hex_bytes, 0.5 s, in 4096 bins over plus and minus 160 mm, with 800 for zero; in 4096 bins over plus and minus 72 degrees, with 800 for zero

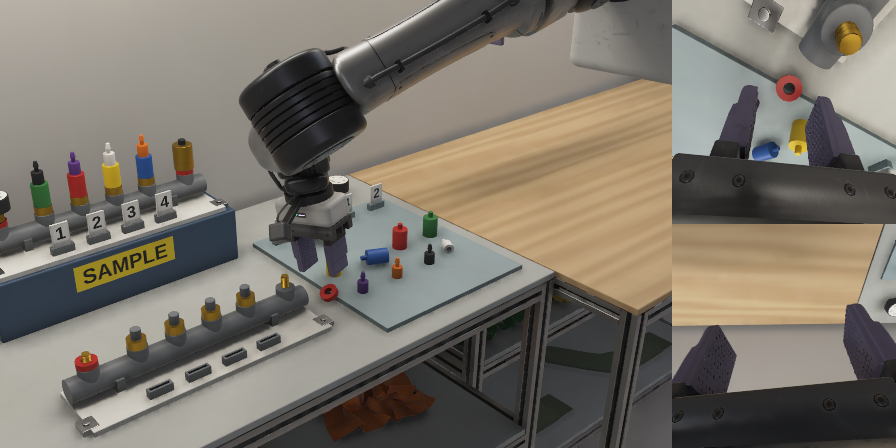R 310 371 1536, 0 100 0, -66 0 -75, 94. L -26 598 1093, 16 99 -5, -82 16 55, 43. Base. Camera 1428, 0 44 90, 100 1 0

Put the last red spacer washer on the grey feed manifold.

8008008008008008000008178489C1800800800899800800800
